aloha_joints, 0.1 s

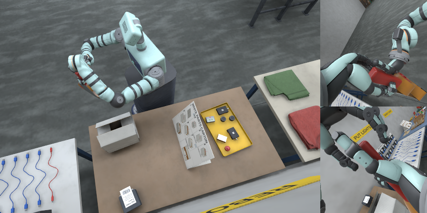R joints 60 47 -38 123 54 -41 140, 454 33 482, -8 100 0, 99 8 -9, 15, tips 101 5 36, 18 32 57, 5 32 57. L joints 100 34 -36 83 128 -114 46, 459 -21 542, 0 -1 -100, -42 91 0, 56, tips 13 -5 104, 18 -74 105, 3 -74 105. Torso joints 294. Base. Camera 398 836 1480, -22 -37 -90, -84 55 -2
[1.751, 0.592, -0.627, 1.444, 2.238, -1.982, 0.803, 0.70, 0.013, -0.005, 0.104, 0.018, -0.074, 0.105, 0.003, -0.074, 0.105, 1.046, 0.815, -0.660, 2.153, 0.950, -0.722, 2.441, 0.18, 0.101, 0.005, 0.036, 0.018, 0.032, 0.057, 0.005, 0.032, 0.057, 0.294, 0.000, 0.000, 0.000]

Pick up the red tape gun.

[1.757, 0.594, -0.627, 1.439, 2.244, -1.986, 0.802, 0.71, 0.013, -0.005, 0.104, 0.018, -0.073, 0.105, 0.003, -0.074, 0.105, 1.055, 0.820, -0.664, 2.154, 0.958, -0.729, 2.441, 0.22, 0.101, 0.005, 0.036, 0.018, 0.035, 0.053, 0.005, 0.035, 0.054, 0.295, 0.000, 0.000, 0.000]
